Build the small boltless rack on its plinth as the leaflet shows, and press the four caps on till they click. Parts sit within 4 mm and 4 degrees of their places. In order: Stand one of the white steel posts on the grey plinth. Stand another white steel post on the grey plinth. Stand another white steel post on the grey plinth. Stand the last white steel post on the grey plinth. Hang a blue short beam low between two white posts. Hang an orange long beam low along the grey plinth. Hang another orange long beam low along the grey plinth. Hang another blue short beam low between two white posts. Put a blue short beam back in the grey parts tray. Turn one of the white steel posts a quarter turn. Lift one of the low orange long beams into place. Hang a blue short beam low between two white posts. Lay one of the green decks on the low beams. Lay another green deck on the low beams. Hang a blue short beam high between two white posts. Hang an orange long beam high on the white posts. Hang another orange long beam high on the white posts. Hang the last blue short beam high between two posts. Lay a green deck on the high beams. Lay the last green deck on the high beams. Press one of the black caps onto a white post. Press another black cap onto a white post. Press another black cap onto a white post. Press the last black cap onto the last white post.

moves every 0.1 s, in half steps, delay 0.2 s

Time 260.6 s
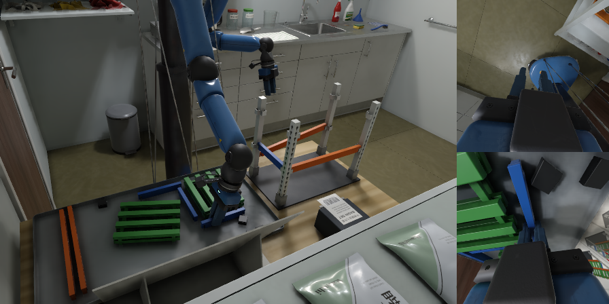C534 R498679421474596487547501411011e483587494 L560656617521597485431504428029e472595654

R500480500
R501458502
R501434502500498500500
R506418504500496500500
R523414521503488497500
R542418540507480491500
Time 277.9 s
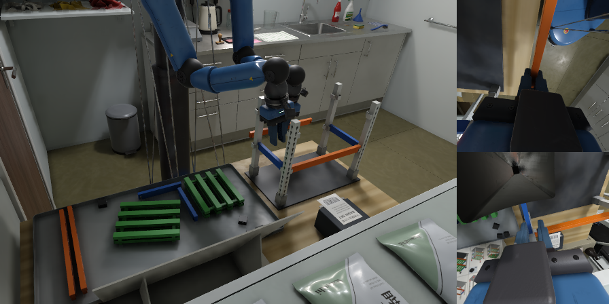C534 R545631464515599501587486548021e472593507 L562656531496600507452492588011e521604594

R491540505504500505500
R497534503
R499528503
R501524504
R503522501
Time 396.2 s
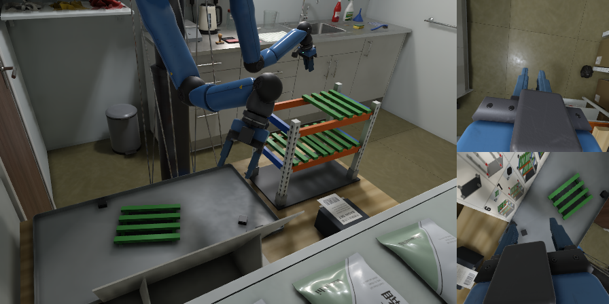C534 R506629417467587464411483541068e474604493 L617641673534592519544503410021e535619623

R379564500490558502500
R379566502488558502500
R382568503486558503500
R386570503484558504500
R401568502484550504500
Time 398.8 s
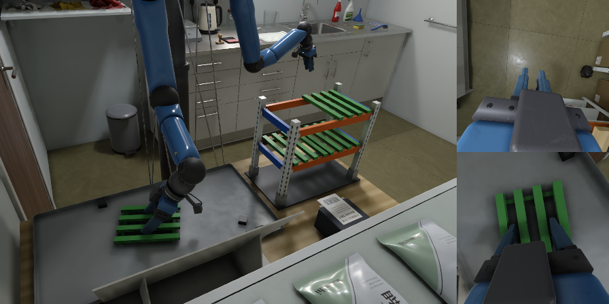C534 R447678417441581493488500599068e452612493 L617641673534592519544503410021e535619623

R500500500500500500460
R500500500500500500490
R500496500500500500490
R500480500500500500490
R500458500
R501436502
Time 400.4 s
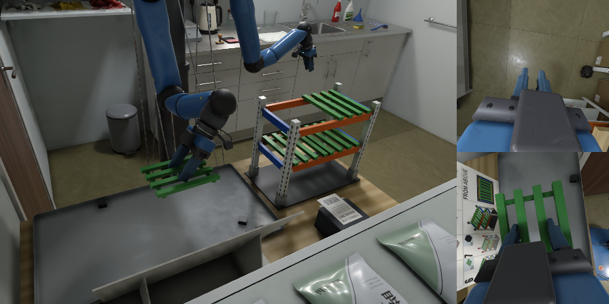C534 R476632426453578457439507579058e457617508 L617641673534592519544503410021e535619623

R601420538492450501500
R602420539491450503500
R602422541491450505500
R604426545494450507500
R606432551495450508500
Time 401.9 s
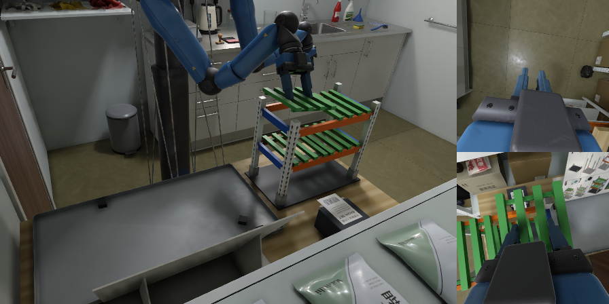C534 R559596469520577439410491458058e489604519 L617641673534592519544503410021e535619623

R509516514
R501504504
R500500500502502499500
hold
hold
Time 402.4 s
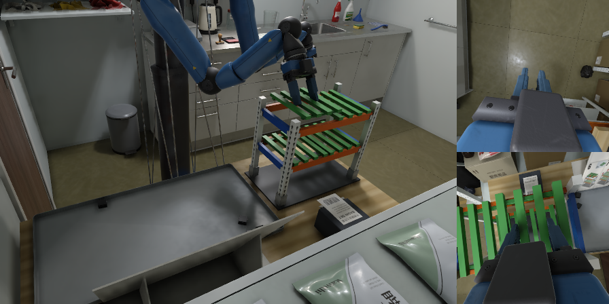C534 R566602477527580447412499453058e489605521 L617641673534592519544503410021e535619623

hold
hold
R499496496499498498500
R497494492
R490502491
R486514490
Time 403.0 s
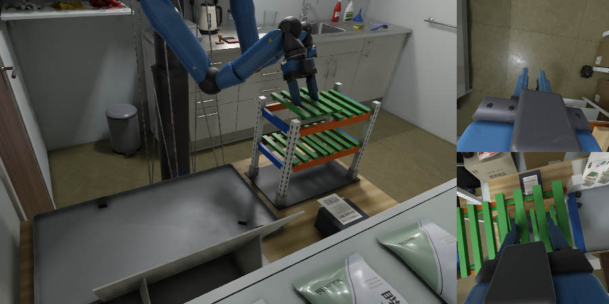C534 R566602476528581448412500453058e489605521 L617641673534592519544503410021e535619623

R486524492
R492526496
R496520499
R498512501
R500506500
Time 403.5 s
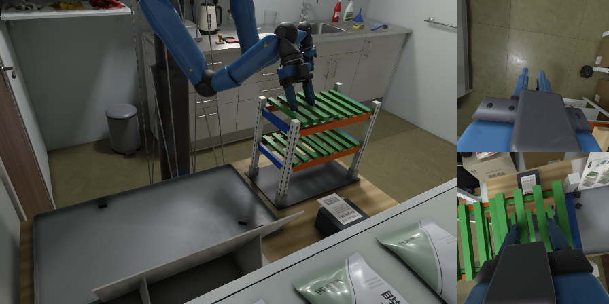C534 R563606474528580448412500453058e484608521 L617641673534592519544503410021e535619623

R500506500
hold
R498502501
hold
R500500500
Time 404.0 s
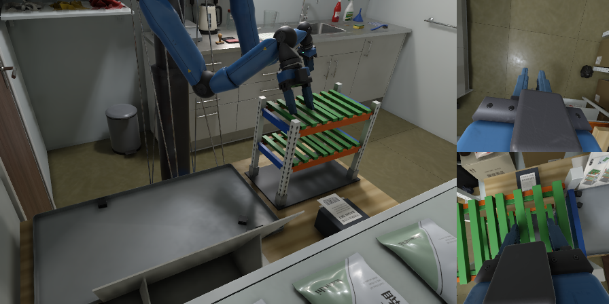C534 R563608474528580448412500453058e484608521 L617641673534592519544503410021e535619623

hold
hold
hold
R499500498500500500510
hold
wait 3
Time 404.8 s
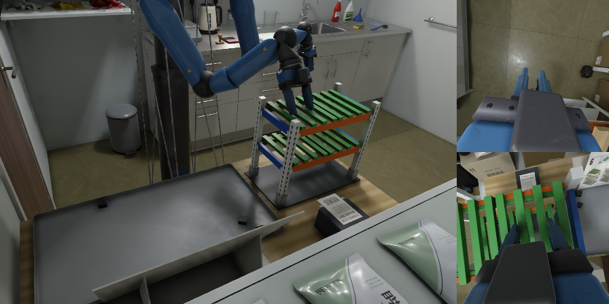C534 R563609474528581448412500453062e484608521 L617641673534592519544503410021e535619623

hold
R499488503
R499470503
R497452497
R490438489499502498500
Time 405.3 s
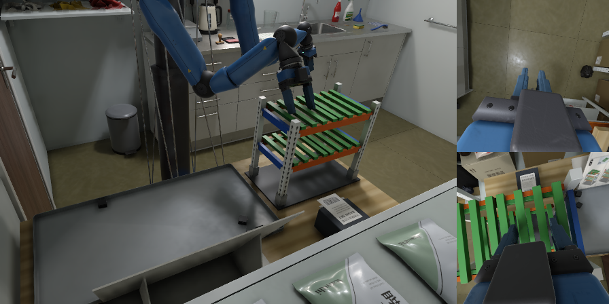C534 R563607474528581448412500453068e484608521 L617641673534592519544503410021e535619623

R466448470497506497500
R433472446492510496500
R407500427493516498467
R397516423496520499500
R402532423501520502500
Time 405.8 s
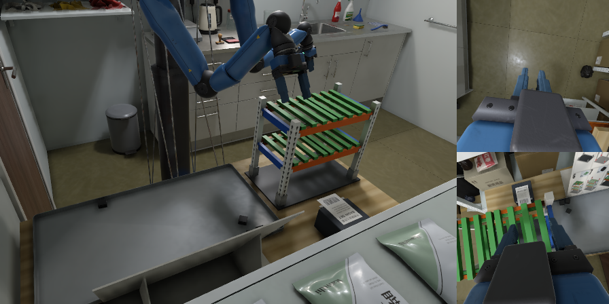C534 R550596464526578443409500459068e482608516 L617641673534592519544502410021e535619623

R410548424504518505500
R428568426509516507500
R449586431516514509500
R464602437520514508500
R472608442523518504500
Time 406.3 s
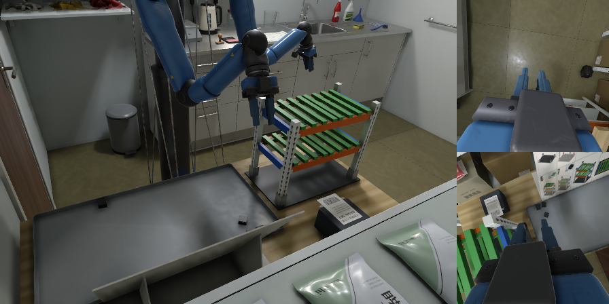C534 R529609445514581444404499473035e470613512 L617641673534592519544502410021e535619623

R479612448524524502500
R485614454523530500500
R487616458523532498500
R489612464521532499500
R491604469519530499500
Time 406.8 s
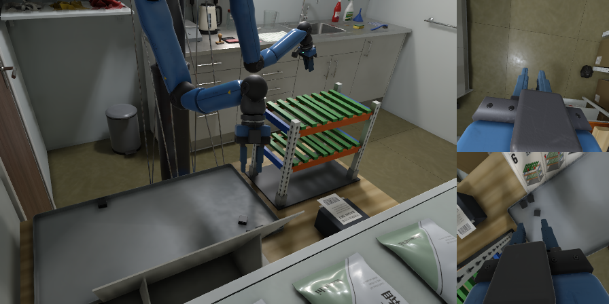C534 R522640430501592461400499495035e466613505 L617641673534592519544502410021e535619623

R494592477516524496500
R496574484509518497500
R498552494506510498500
R500528500
R501512502
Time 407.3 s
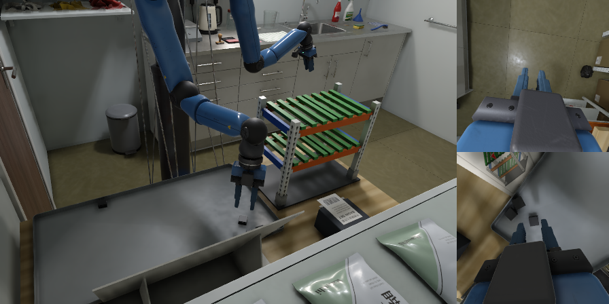C534 R520666424496597476402500518035e468609497 L617641673534592519544503410021e535619623

hold
hold
hold
hold
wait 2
R499510498
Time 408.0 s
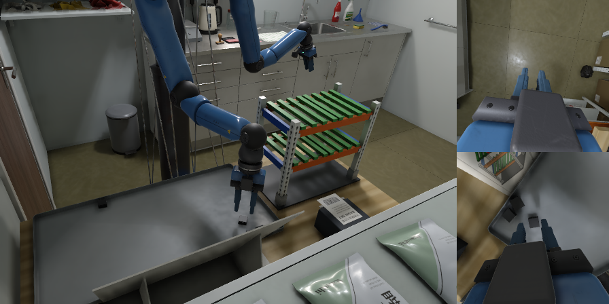C534 R520668424496597476402500518035e468609497 L617641673534592519544503410021e535619623

R499524498498502501500
R499540498
R500548500
R500538500
R500522500
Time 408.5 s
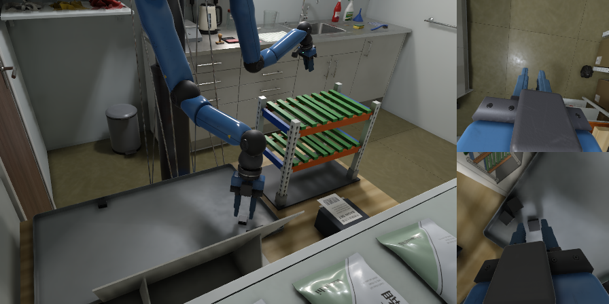C534 R520674423495597476402500519035e469608496 L617641673534592519544503410021e535619623

R500512500
R500508500500500500465
hold
hold
hold
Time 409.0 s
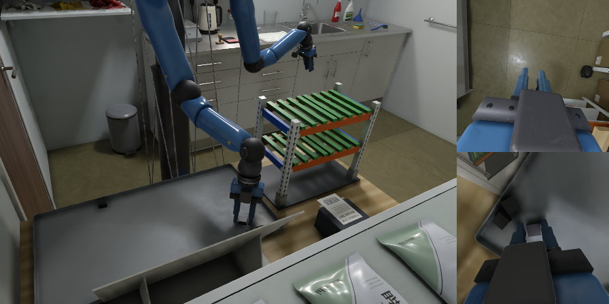C534 R520680423495597476402500519035e470608496 L617641673534592519544502410021e535619623

hold
hold
R498498501
R498480501
R500458500
R502436499
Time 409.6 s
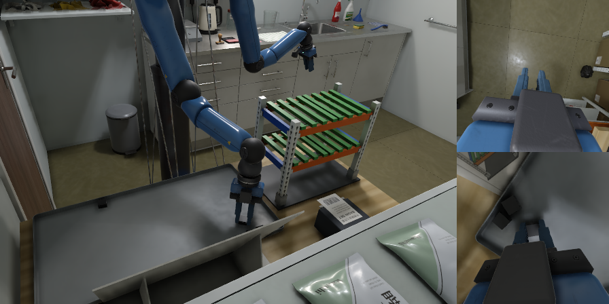C534 R520679424495597476402500519025e470608496 L617641673534592519544503410021e535619623

R506420500502496499500
R526404497506484498500
R551396494509470495500
R573396495512460491500
R584398497511456490500
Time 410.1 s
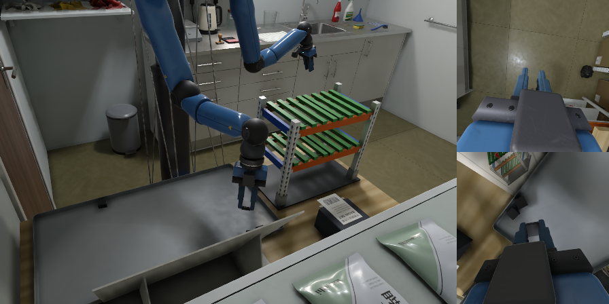C534 R524658423499597477401502510025e472606494 L617641673534592519544502410021e535619623

R588400502508452486500
R589402510506450487500
R590404525502452489500
R590406535497452491500
R587414547491450493500
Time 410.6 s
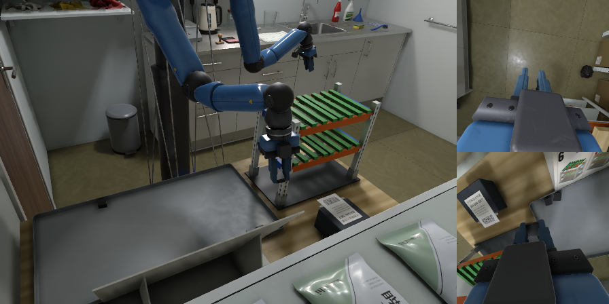C534 R547630424517598488406512467025e484592485 L617641673534592519544503410021e535619623

R585420558487450494500
R581426570483448495500
R578430580484448497500
R573440590485448499500
R569452601487448500500
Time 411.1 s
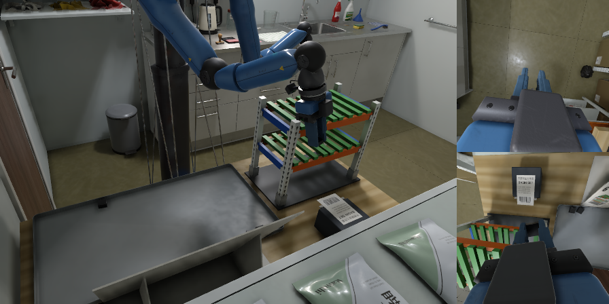C534 R569610437527596489430511430025e494585488 L617641673534592519544503410021e535619623

R563466609492448501500
R557476615495450504500
R550486620496450506500
R545492624498450507500
R542498625500452506500
